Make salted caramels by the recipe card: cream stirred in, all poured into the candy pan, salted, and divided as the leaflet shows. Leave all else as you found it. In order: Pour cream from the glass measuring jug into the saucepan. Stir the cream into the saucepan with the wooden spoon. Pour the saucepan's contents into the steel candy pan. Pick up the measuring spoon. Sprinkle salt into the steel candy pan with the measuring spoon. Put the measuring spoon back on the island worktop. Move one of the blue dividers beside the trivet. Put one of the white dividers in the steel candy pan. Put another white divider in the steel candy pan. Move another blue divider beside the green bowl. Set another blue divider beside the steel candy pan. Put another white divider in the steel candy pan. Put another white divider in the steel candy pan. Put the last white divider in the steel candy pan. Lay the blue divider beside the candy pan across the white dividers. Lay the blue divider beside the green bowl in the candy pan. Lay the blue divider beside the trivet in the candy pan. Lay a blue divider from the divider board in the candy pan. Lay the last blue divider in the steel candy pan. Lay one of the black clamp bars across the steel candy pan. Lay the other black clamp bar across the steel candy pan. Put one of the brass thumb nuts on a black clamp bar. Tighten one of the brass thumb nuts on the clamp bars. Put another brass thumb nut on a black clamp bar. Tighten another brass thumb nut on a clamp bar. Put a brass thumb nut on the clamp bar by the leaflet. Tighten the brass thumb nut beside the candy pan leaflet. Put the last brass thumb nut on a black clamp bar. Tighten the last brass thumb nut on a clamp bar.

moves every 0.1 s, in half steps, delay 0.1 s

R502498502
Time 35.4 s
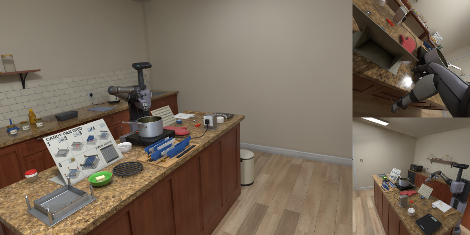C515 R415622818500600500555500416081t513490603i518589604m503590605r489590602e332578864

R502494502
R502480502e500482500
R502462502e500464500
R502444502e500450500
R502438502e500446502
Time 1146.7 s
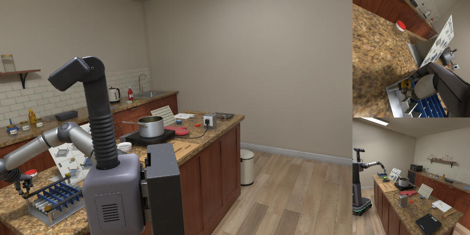C515 R316640497500600500514500599009t511524604i513553605m506537553r491536547e381571493

hold
Rt504515496i502487496
Rt501505499i500495499
Rt500499500i500501500
Rt500498500i500502500
Rt500497500i500503500
R502498498t500496500i500504500
Rt501494500i500507500m500499504r500499504
Rm500500505
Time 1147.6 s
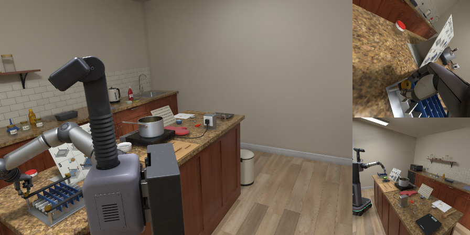C515 R315640497500600500514500599015t511520605i513557606m506537553r491536547e381571493

Rt501497500m500500505r500500505
Rt501499500m499500505r500499505
R502498498500494500500m499500504
R502498500500460500500t501500500m500500503r500499503
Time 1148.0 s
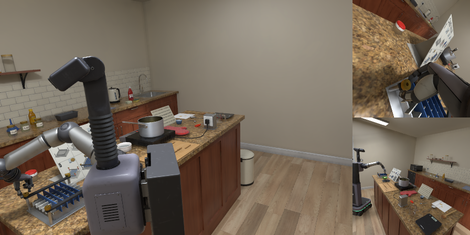C515 R316640497500600500514500599022t512515605i513563605m506537559r491535553e381571493

R502498500500424500500
R502498500500398500500e565496565
R502498498500388500500
R502498496500386502500
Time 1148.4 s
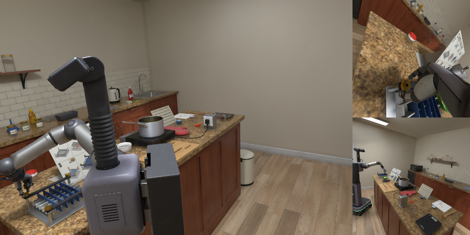C515 R315640497500600500476500597022t512515605i513563606m505537562r491534555e388569500

R500498496500388502500
R500498496500388502500e578548561
R500498498502388500500
R502498498502390500500
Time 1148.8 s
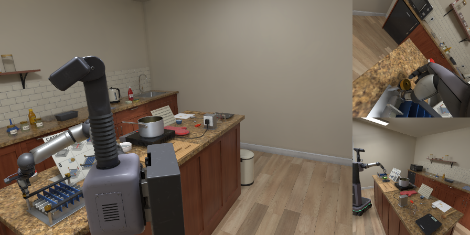C515 R315640497500600499419501558022t513515605i513563606m506537562r491534556e402574512

R500498498502394502500
R500498498500398502500
R500498500500400502500
R500498500500400500500
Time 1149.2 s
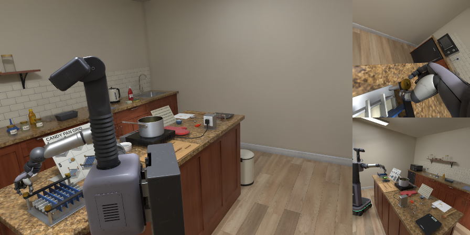C515 R316640496501600500400501496022t513515605i513563606m506537562r491534555e409581517

R500498500502398500500
R500498496500396502500
R501496494500392502500
R501496494498388502500
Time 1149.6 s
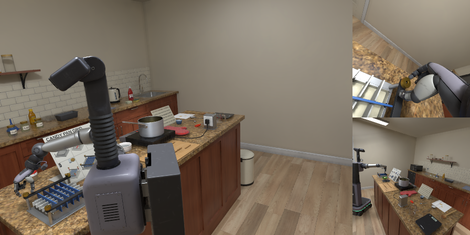C515 R316640497501600501422501438022t513515605i513563606m506537562r491534556e404582515

R499496494500386502500
R499498494498400502500
R501498494498436502500
R502498496500472500500
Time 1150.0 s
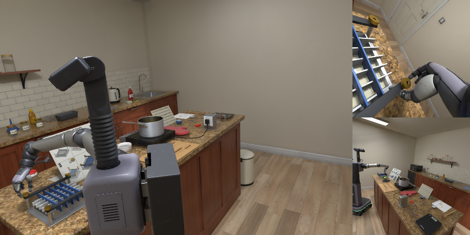C515 R315640497500600500478500402022t513515605i513563606m506537562r491534556e388583504

hold
hold
hold
hold
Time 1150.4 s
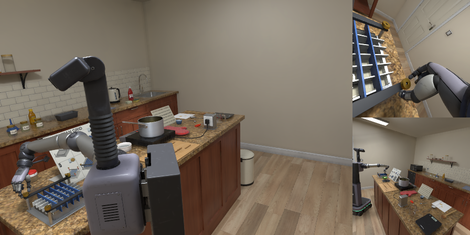C515 R315640496500600500490500400022t513515605i513563606m506537562r491534556e385584501

hold
hold
hold
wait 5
Rt500506500i500494500
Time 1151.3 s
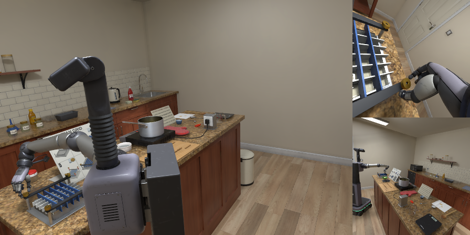C515 R315640496500600500490500401022t513515605i513563606m506537562r491534556e385584501

hold
Rt500505500i500494500
Rt500505500i500494500
Rt500504500i500494500
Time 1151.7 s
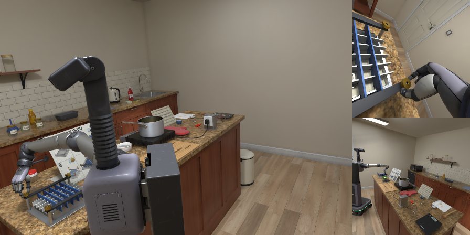C515 R315640497500600500490500401014t513521605i513558606m506537562r491534556e385584501

Rt500504500i500499500
Rt500501500i501496499
Rt501508498i502489497m500500499r500500499
Rt501515495i503482494m500500497r500500497
Rt502518494i503479493
Rm500500497
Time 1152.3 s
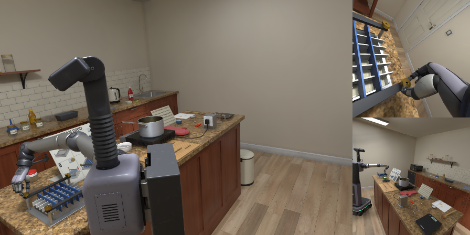C515 R315640496500600500490500401009t513525604i513555606m506537560r491534554e385584501

Ri503479493m500500497r500500498
R502498498500510500500t502518494r500500498
R502498500500538500500m500500497r500500498
R502498500500568500500r500500498e571492556
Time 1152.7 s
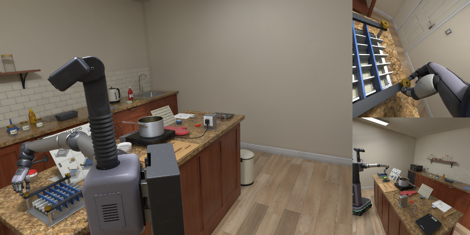C515 R315640496500600500486500401009t513524604i514554606m506537557r491534551e385584502

R504498500500586500500
R504498500500592502500m500500498r500501498
R502498500500592502500
R502498498500592502500
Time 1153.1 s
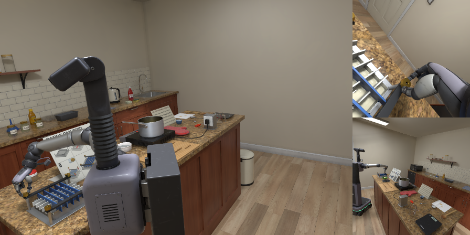C515 R315640497500600501439501421008t512525604i514555606m506537554r491534549e398582511

R502498498498592502500m500501499r500501499
R502498498498594502500
R502498498498594502500
R502498496500592500500e512490503
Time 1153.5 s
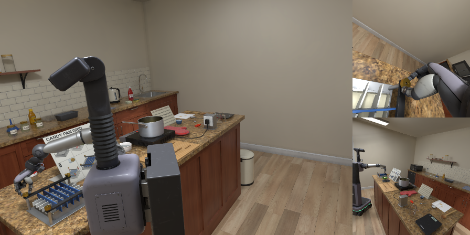C515 R315640497500600500406500467009t512525604i514554606m506538553r491535548e408581516

R502498496500592500500
R502498498500592500500
R502498498500594502500t504518494r500501499
R500498498500594502500
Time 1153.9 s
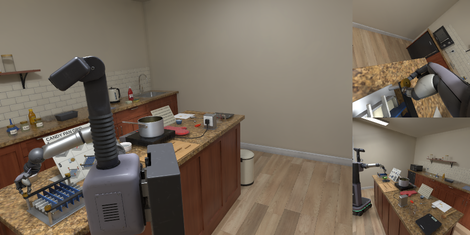C515 R316640497501600500403501523009t512525604i514554606m506538553r491535548e408578516

R500498498500594500500
R500498498500594500500
R500498498500594500500
R500498496500592500500e435480445
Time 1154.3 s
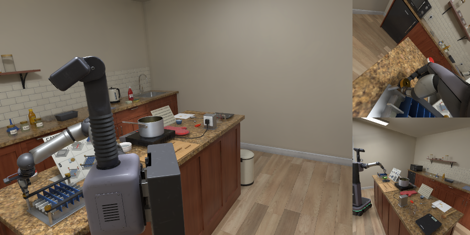C515 R316640497500600500431500573009t513524605i514553606m506538553r491536547e400571509

R500498496500592500500
R500498496500592500500
R500498498500594500500
R500498498500584500500e449512450
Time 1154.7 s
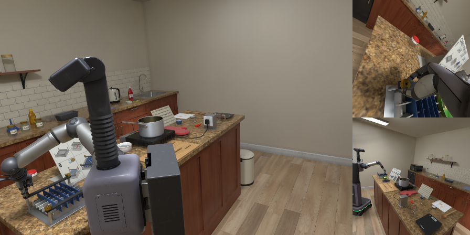C515 R316640497500600500482500598009t513524605i514553606m506538553r491536547e388568499

R498498496500554500500t505519494i502482493
hold
R500498498
hold
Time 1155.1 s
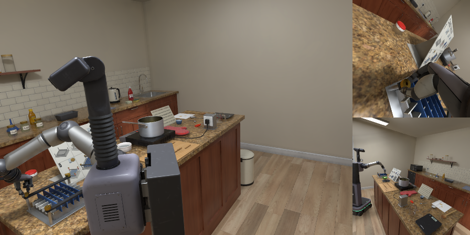C515 R316640497500600500513500599010t513524605i513553606m506538553r491536547e381569492

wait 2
Rt502511497i501490497
Rt500501500i500499500
Rt500499500i500501500
Rt500497500i500502500
Rt500496500i500503500
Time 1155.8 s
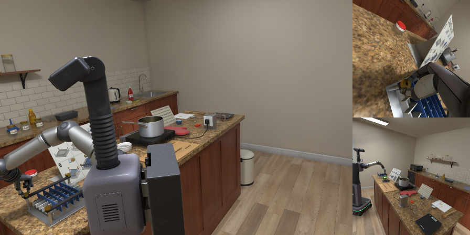C515 R316640496500600500513500599012t513522605i513555606m506538553r491536547e381569492

Rt500494500i500507500m500500502r500499502
Ri500508499m500499505r500498505
Ri500505499m500498506r500498506
Rm500499506r500499505
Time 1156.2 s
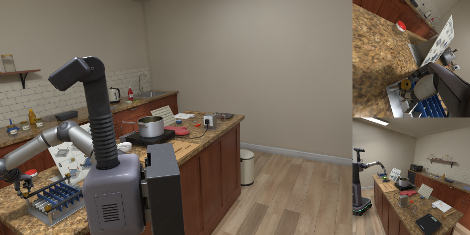C515 R316640496500600500513500599021t513516605i513562606m506537556r491535550e381569492

Rm500500504r500499504
R502498498500484500500m500500503
R502498498500446500500
R502498500500412500500e554492556
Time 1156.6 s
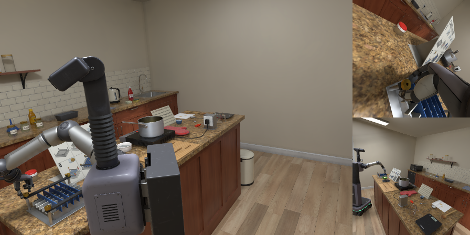C515 R316640497500600500507500600022t513516605i513563605m506536562r491533555e382569493

R502498498500392500500
R502500498500388502500
R502500496500388502500e579526571
R502500496500388500500
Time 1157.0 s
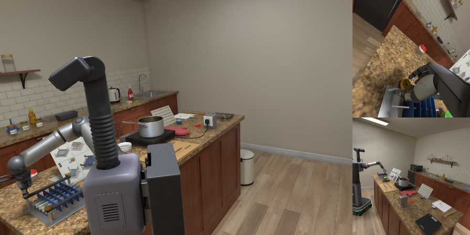C515 R316640497500600500445500583022t513516605i513563605m506536562r491533555e393568503

R500498496500388500500
R500500498502388500500
R500500498500392502500
R500500498500396502500e536544524
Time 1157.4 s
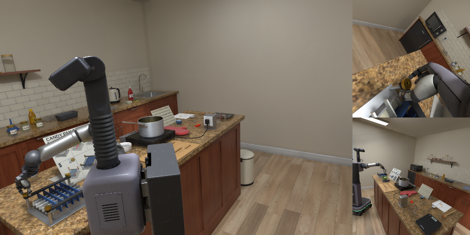C515 R316641496501600500404501528022t513516605i513563605m506536562r491533555e405575514

R500498500500400502500
R500498500502404502500
R500496500502402502500
R500498498502400502500
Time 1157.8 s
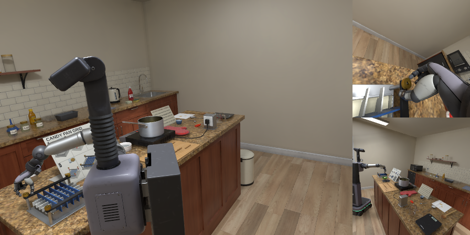C515 R316641497501600500405501468022t513516605i513563605m506536562r491533555e409581517

R498498496500394500500
R498498496500390500500
R499496494498388502500
R501496494498386502500
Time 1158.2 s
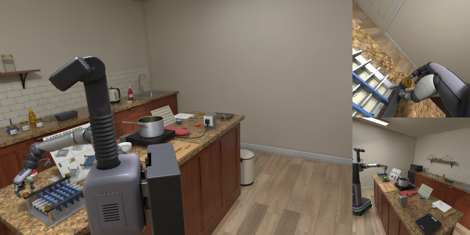C515 R316641497501600501444501417022t513516605i513563605m506536562r491533555e400582512

R501496492498410502500
R501498494500448502500
R502498496
hold
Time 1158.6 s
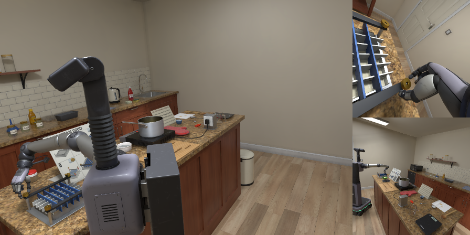C515 R315641496500600500490500401022t513516605i513563605m506536562r491533555e385584502

hold
hold
Rt500504500i500498500
Rt500506500i500495500
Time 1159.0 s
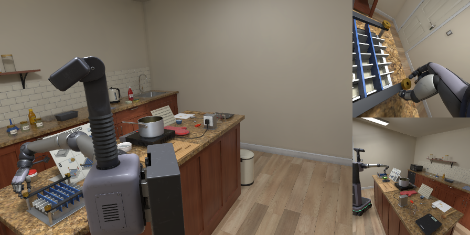C515 R315641496499600500490500400022t513516605i513563605m506536562r491533555e385584501

Rt500506500
Rt500506500i500495500
Rt500505500i500495500
Rt499505500i500495500
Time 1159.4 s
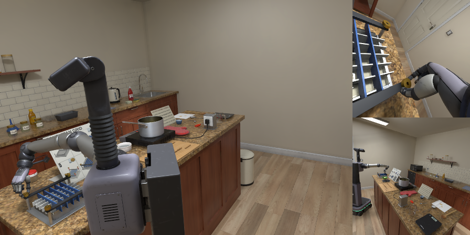C515 R315641496499600500490500400012t513523605i513558605m506536562r491533555e385584501

Rt499500499i500495500
Rt500506498i501495499
Rt501514496i502489497m500500498r500501498
Rt502520494i503483494m500500497r500500497
hold
Rt502520493i503482493m500500497r500500498
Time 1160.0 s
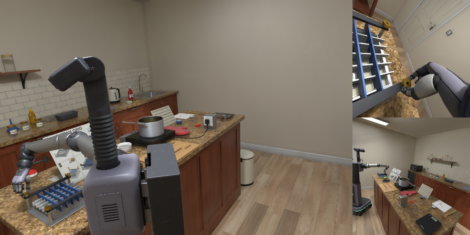C515 R315641496499600500490500400008t513525605i513555605m506536560r491534553e385584501

R502498498500502500500r500500498
R502498498500526500500m500500497r500500498
R502498498500556500500
R502498498500580500500i501483494m500500497r500501498e576488558
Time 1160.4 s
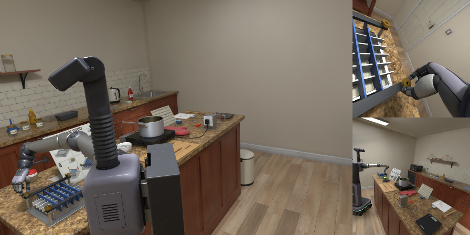C515 R315641496500600500486500401008t513525605i514554605m506536557r491534551e386584502

R502498500500590500500
R502498498498592500500
R500498498498594502500t503519494m500501498r500501498
R500498498498592502500
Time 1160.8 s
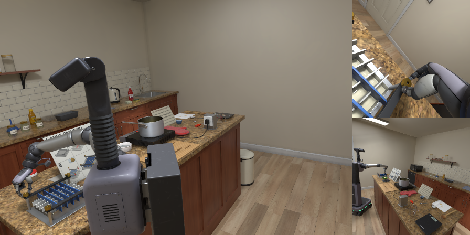C515 R315641497500600501438501421008t513525604i513555605m506536554r491535549e400582512

R500498498498592502500e548498521
R500498498498592502500
R500498498500594500500
R500498498500594500500
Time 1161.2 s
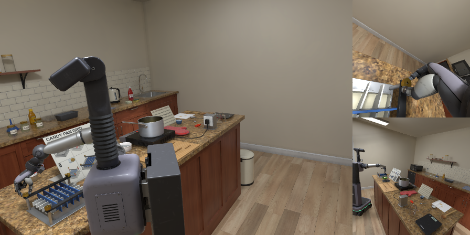C515 R316641497500600500405500468008t513525605i513555605m506537553r491535547e409581516

R500498498500594500500
R498498500500594502500e472466479
R498498500500594502500
R500498500500594502500
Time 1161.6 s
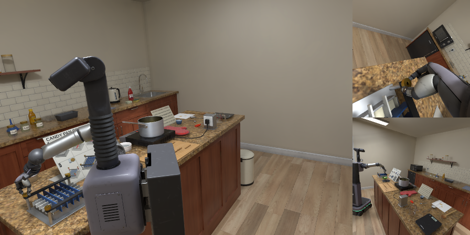C515 R316641497501600500403501525008t513525605i513555605m506537553r491535547e407575514

R500498500500594502500
R500498500500594500500
R500498500500594500500e435478445
R500498500500592500500
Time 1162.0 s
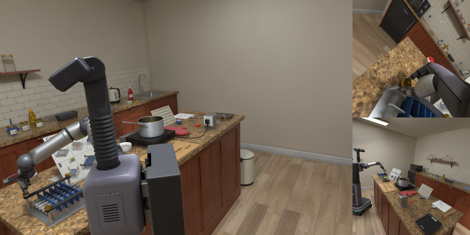C515 R316641497500600500433500574009t513525605i513554605m506537553r491535547e397568507

R500498500500592500500
R500498500500594500500
R500498500500592500500e443514446
R500498500500568500500
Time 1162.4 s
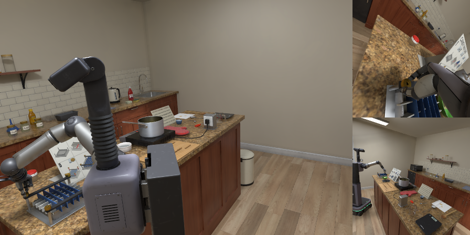C515 R316641497500600500483500599009t513524605i513554605m506537553r491535547e386566496

R502498500500536500500
hold
hold
hold
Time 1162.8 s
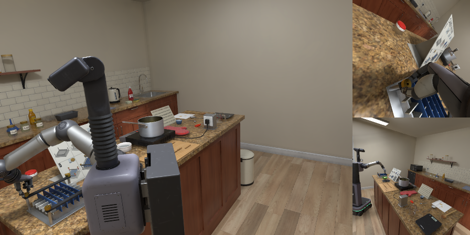C515 R316641496500600500513500599009t512524605i513554605m506537553r491535547e381568491

Rt504520493i502485495r500501500
Rt502510498i501493498
Rt500499500i500501500r500499500
Rt500498500i500502500r500499500
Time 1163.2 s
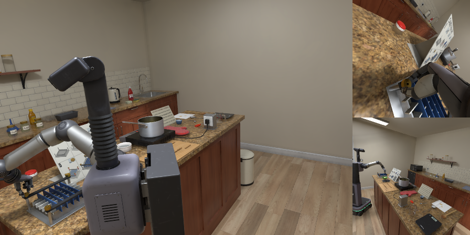C515 R316641496500600501513500599009t512524605i513554605m506537553r491536547e381568491

Rt500498500i500503500
Rt500497500i500504500
Rt501492499i500507500m500499503r500499502
Ri500505500m500499506r500499504
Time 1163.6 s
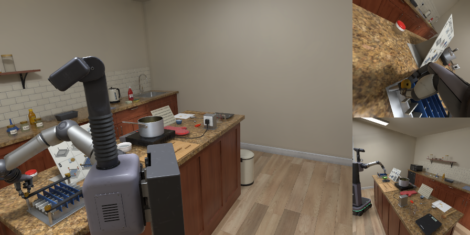C515 R316641497500600500513500599015t512520605i513557605m506537553r491535547e381568491

Rt501496499m500499506r500499506
Rt501500500i500501500m499500505
Rt500501500i500501500m499500504r500500504
R500498498500476500500
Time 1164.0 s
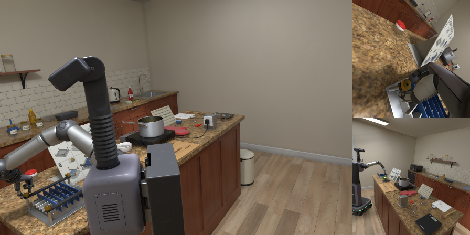C515 R316641497500600500513500599022t513514604i513562605m506536559r491534553e381568491

R500498500500438500500
R502498500500406500500e558488558
R504498498500392500500
R504498496500388500500
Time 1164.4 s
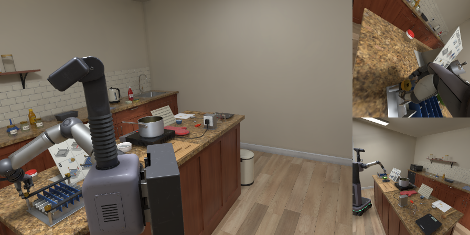C515 R315641497500600500483500599022t513515604i513563605m505536562r491534555e386566496

R502498496500386500500e581526573
R500498496500386500500
R500500498500388502500
R500498498500392502500
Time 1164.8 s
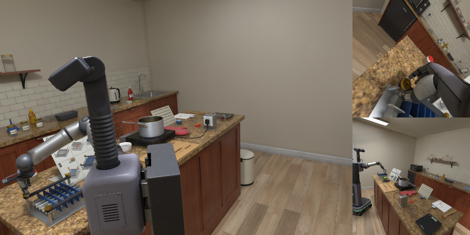C515 R316641497501600500423501564022t513515604i513563605m505536562r491534555e400570509

R500498498502396502500
R500498498502400502500e530542523
R500498498502402502500
R500498500500404500500
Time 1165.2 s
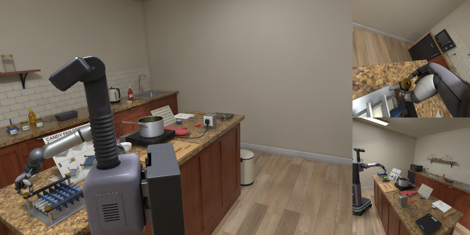C515 R316641497500600500400500503022t513515604i513563605m505536562r491534555e409577515

R500498500502400500500
R500498498500396500500
R500498496500390502500
R499496494498388502500
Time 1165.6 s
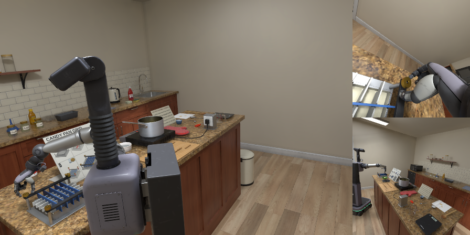C515 R316641497501600501416501445022t513515604i513563605m505536562r491534555e406581515

R499496492500386502500
R499498492500388502500
R501498492498418502500
R503498494498456500500
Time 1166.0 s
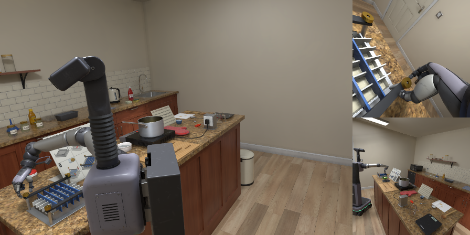C515 R315641497500600501471501404022t513515604i513563605m505536562r491534555e390582506

hold
hold
hold
hold
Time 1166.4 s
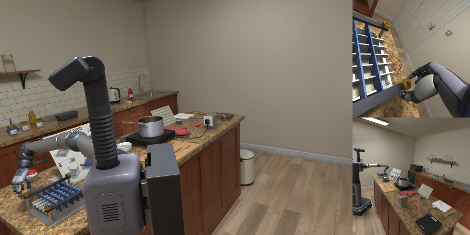C515 R316641496500600499490499400022t513515604i513563605m505536562r491534555e385584501

hold
hold
R500498500
hold
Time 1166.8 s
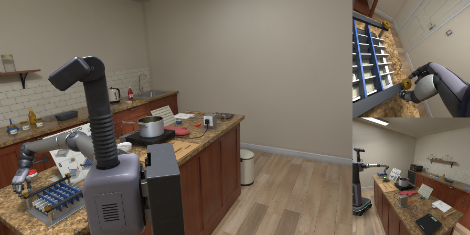C515 R315641496500600500490500400022t513515604i513563605m505536562r491534555e385584501

hold
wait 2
Rt500504500i500496500
Rt500505500i500495500
hold
